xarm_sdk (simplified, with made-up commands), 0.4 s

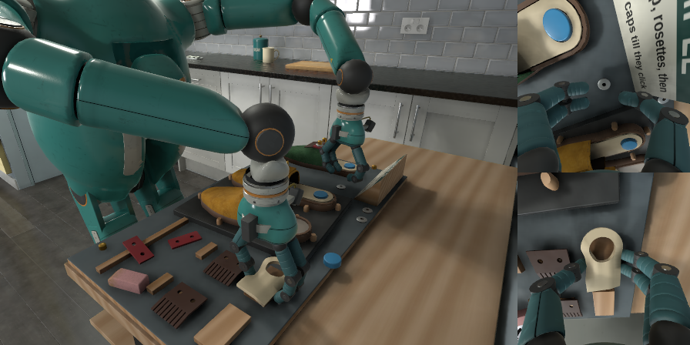R 566 -174 831, 1 1 -100, 100 -2 1, 45, tips 0 -31 145, 12 31 146, -12 30 147. L 526 208 843, 0 -1 -100, 90 -44 0, 37, tips 0 28 130, 12 -26 130, -12 -26 130. Base. Camera 778 -489 1192, -53 73 -43, 81 58 0
right.set_servo_cartesian([565.9, -173.7, 830.8, 179.2, -0.5, 88.9])
right.set_gripper_position(301)
right.move_thumb(0.0, -31.5, 145.5)
right.move_index(11.5, 30.5, 146.4)
right.move_middle(-11.5, 29.9, 146.8)
left.set_servo_cartesian([526.2, 208.0, 842.5, 179.9, 0.6, 64.2])
left.set_gripper_position(252)
left.move_thumb(0.0, 28.0, 129.7)
left.move_index(11.5, -26.4, 130.5)
left.move_middle(-11.5, -26.4, 130.4)
base.move(0.0, 0.0, 0.0)

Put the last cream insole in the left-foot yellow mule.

right.set_servo_cartesian([565.3, -172.2, 836.4, 179.2, -0.5, 88.7])
right.set_gripper_position(282)
right.move_thumb(0.0, -29.6, 144.7)
right.move_index(11.5, 29.4, 146.0)
right.move_middle(-11.5, 29.4, 147.3)
left.set_servo_cartesian([526.4, 208.1, 841.4, 179.9, 0.6, 64.2])
left.set_gripper_position(251)
left.move_thumb(0.0, 28.1, 129.8)
left.move_index(11.5, -26.3, 130.6)
left.move_middle(-11.5, -25.8, 130.6)
base.move(-0.1, 0.0, 0.0)
